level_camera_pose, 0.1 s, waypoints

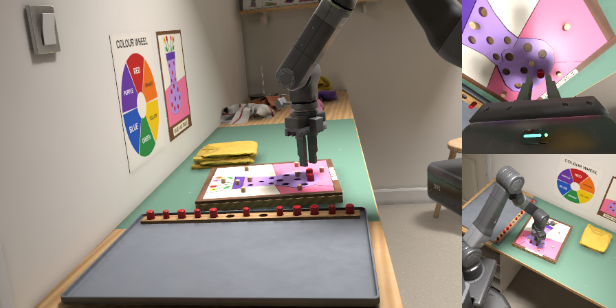R 165 348 1330, 0 100 0, 73 0 68, 27. Base. Camera 420, -2 23 97, 99 10 0
R541587583500600500573500568027 B500500500

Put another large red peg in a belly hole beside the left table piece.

R533582550500600500572500569027
